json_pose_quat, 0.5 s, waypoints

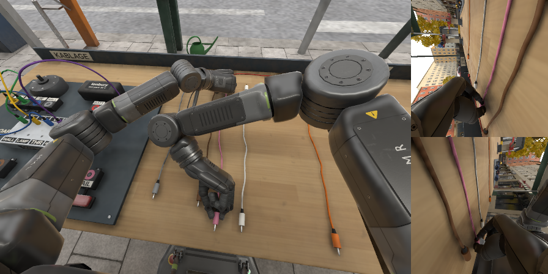R 217 3 12, -74 -6 -66, 4 -100 5, 0, tips 14 38 124, 15 60 127, 6 44 72, -10 40 64, -21 39 57. L 668 3 12, 75 -8 -66, 6 100 -5, 0, tips 14 -37 124, 15 -59 127, 6 -43 71, -10 -40 63, -21 -40 57. Base. Camera 148 10 418, 57 9 -82, 12 -99 -2
{"right": {"position": [0.217, 0.003, 0.012], "rotation": [0.030, 0.912, 0.009, -0.408], "gripper": 0.000, "thumb": [0.014, 0.038, 0.124], "index": [0.015, 0.060, 0.127], "middle": [0.006, 0.044, 0.072], "ring": [-0.010, 0.040, 0.064], "little": [-0.021, 0.039, 0.057]}, "left": {"position": [0.668, 0.003, 0.012], "rotation": [0.411, 0.017, 0.911, -0.035], "gripper": 0.000, "thumb": [0.014, -0.037, 0.124], "index": [0.015, -0.059, 0.127], "middle": [0.006, -0.043, 0.071], "ring": [-0.010, -0.040, 0.063], "little": [-0.021, -0.040, 0.057]}, "base": [0.000, 0.000, 0.000]}

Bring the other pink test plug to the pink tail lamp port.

{"right": {"position": [0.219, 0.005, 0.027], "rotation": [0.025, 0.913, 0.008, -0.406], "thumb": [0.015, 0.043, 0.123], "index": [0.017, 0.050, 0.123], "middle": [0.007, 0.044, 0.066], "ring": [-0.010, 0.040, 0.059], "little": [-0.021, 0.040, 0.053]}, "left": {"position": [0.665, 0.006, 0.026], "rotation": [0.407, 0.017, 0.913, -0.030], "thumb": [0.015, -0.043, 0.123], "index": [0.018, -0.049, 0.124], "middle": [0.006, -0.043, 0.066], "ring": [-0.010, -0.040, 0.058], "little": [-0.021, -0.040, 0.054]}}
